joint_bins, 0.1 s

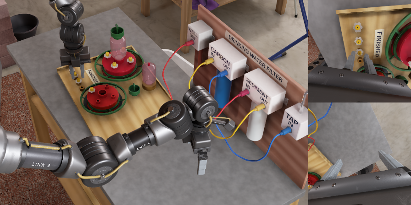R joints 46 -12 -11 61 -2 -108 18, 646 -89 239, 0 0 -100, 0 -100 0, 110. L joints 66 68 -121 93 -37 -11 21, 336 532 59, 0 0 -100, 100 -1 0, 26. Torso joints 901. Camera 354 -1004 1388, 13 70 -70, 98 -18 0

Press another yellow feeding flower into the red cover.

128 128 128 128 128 128 128 255 125 126 128 125 131 129 127 61 128
